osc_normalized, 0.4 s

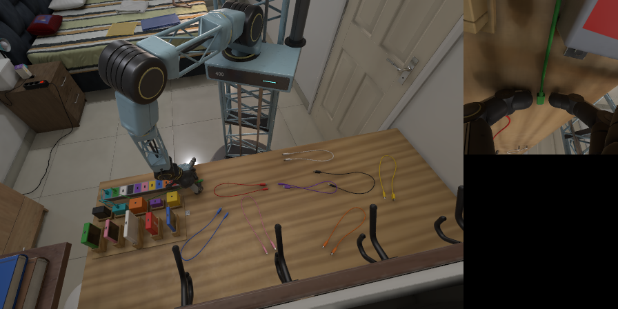R 440 -125 7, -35 26 -90, -73 -68 9, 22, tips 0 -23 157, 30 125 157, 0 22 160, -30 123 159. Camera 904 252 1016, -54 -21 -81, -31 95 -4

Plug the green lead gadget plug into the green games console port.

[0.000, 0.000, 0.000, 0.000, 0.000, 0.000, 0.85, 0.000, 0.031, -0.002, 0.000, 0.000, 0.000, 0.000, -0.047, -0.003, 0.000, 0.000, 0.000]
